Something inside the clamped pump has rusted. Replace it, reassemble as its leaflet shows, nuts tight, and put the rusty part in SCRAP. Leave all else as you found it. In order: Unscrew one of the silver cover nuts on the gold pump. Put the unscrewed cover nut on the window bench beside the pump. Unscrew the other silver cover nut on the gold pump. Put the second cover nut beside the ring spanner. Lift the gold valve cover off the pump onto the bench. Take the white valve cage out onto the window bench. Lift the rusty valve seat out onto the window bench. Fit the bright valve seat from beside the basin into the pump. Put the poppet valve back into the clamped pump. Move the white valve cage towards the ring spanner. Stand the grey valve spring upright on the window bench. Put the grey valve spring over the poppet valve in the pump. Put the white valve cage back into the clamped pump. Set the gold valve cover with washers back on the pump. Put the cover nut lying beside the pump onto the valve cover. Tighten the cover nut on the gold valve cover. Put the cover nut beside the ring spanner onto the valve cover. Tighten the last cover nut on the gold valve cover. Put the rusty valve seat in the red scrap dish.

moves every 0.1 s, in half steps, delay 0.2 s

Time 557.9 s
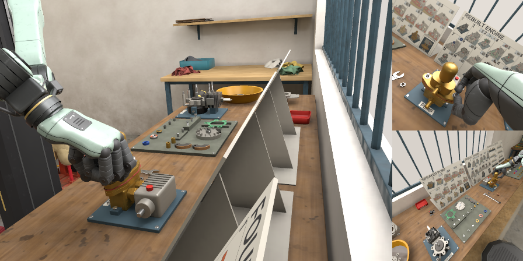C518 R457573386506599514598497479000t520541629i525566631m508554578r486551570e393534458

Rt506520488i503483489
hold
Rt504515492i502487493m500500499
Rt501505498i500496498m500500499
Rt499500500i499500500m500500501
Rt499499500i499501500m500500501
Rt500498500i500502500
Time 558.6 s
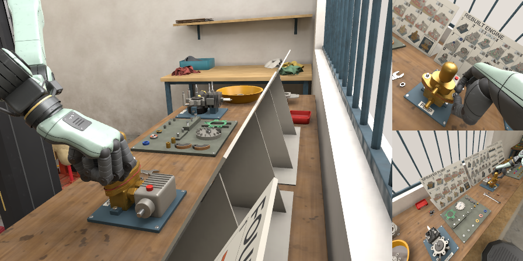C518 R457573386506599513598497478000t520541629i525566631m508554577r486551569e393534458

Ri500502500
Rt501496500i500504500r500500501
Rt501495500i499508500m500499505r500499505
Rt502497500m500499508r500498507
Rt501500500i499504500m500499508r500498507
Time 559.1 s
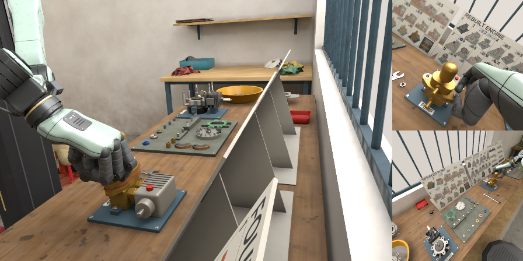C518 R457573386506599514598497478005t521537629i525570631m508554578r486551570e393534458

Rm500500506r500499505
Rt500501500
Rm500500502r500500502
hold
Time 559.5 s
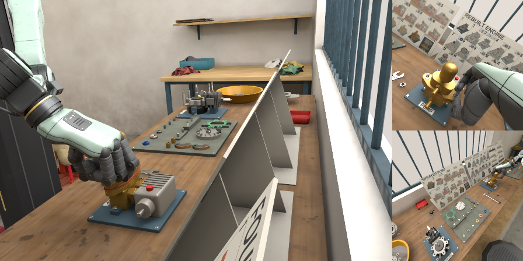C518 R457573386506599513598497478009t522536629i524576631m508552588r486548578e393534458

R499500498500502500500
R496500491500506500500
R493502483500512500500
R491500480500514500500
R492500482500512500500
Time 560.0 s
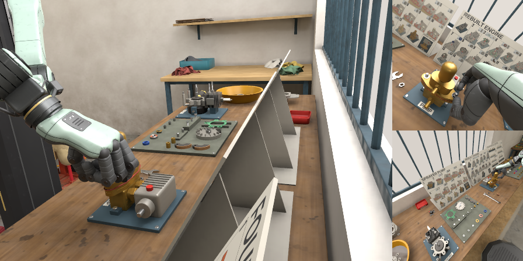C518 R457573384506599513597497475008t522536629i524576631m508552589r486548580e393534458

R495498489
R498500496498502501500
R500500500
hold
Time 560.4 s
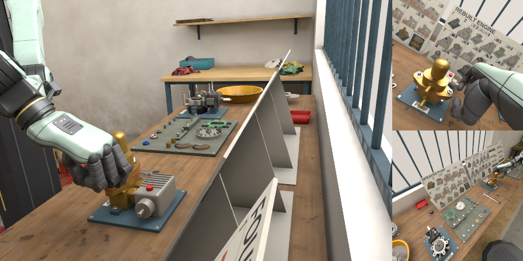C518 R456573381507599513595497468008t522536629i524576631m508552589r486548580e392534458

hold
R502500504500494500500
R503500507500486500500
R505500511500480500500
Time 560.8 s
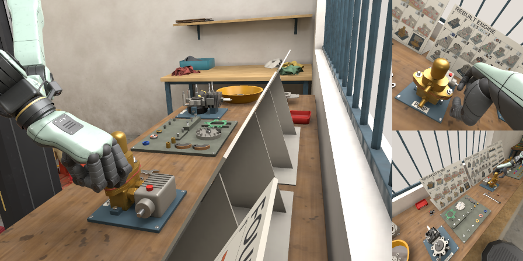C518 R456573381507599512595497469008t522536629i524576631m508552589r486548580e392534458

R506500515500474500500
R506500515500472500500
R506500515502474499500
R505500511502478499500
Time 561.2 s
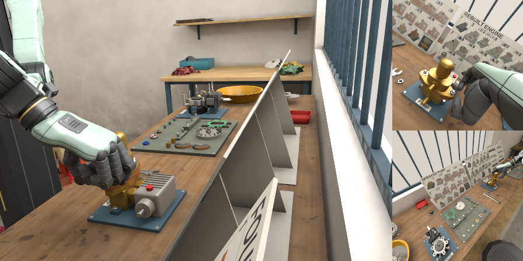C518 R457573384504599513599497485008t522536629i524576631m508552589r486548580e394531455

R504500509500484500500
R502500506500492500500
hold
hold
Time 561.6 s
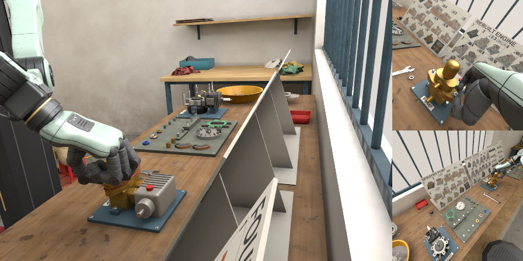C518 R458573387503599514600497500008t522536629i524576631m508552589r486548580e395528453

hold
Rt500503500i500496500
Rt500505500i500495500
Ri500495500
Rt501498500i501495500
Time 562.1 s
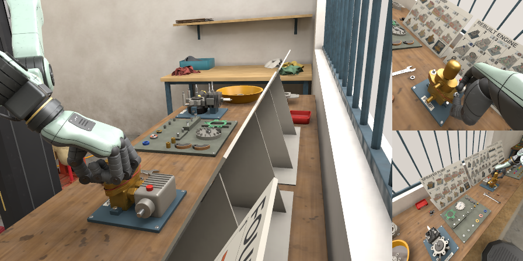C518 R458573386503599514600497500004t522539629i524573631m508552589r486548580e395528453

Ri501495500
Ri501495500
Rt500501499i500499499
Rt500505498i500497498m500500499r500500499
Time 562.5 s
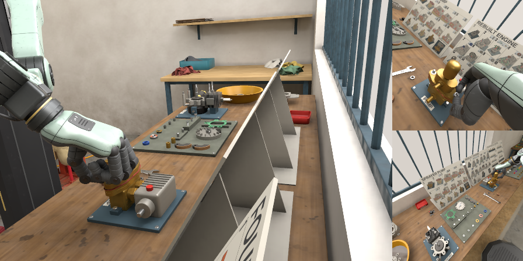C518 R458573386503599514600497500003t523537629i525567631m508552589r486548580e395528453

Rm500500498r500500498
Rt500504499i501496499m500500497r500500497
hold
Rm500500498r500501498
Ri500496498
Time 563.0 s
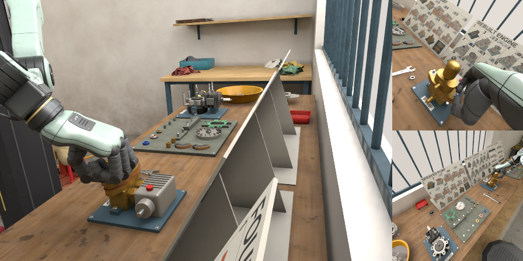C518 R458573386503599514600497500001t522539628i525567631m508552587r486548577e395528453

hold
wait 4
R498502501500506500500
R498502501500520500500
R498502501500530500500
